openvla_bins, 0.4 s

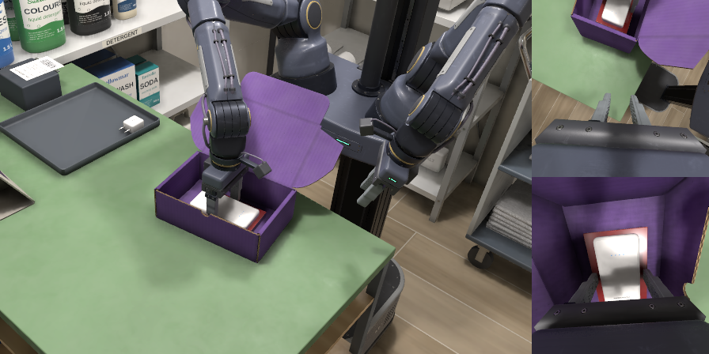R -89 64 1265, -8 78 62, -48 52 -71, 81. L 196 31 1158, -40 59 70, 27 -66 70, 34. Base. Camera 881, 8 -77 -63

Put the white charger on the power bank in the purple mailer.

130 114 117 128 128 128 189 128 128 128 128 128 128 79 128 128 128
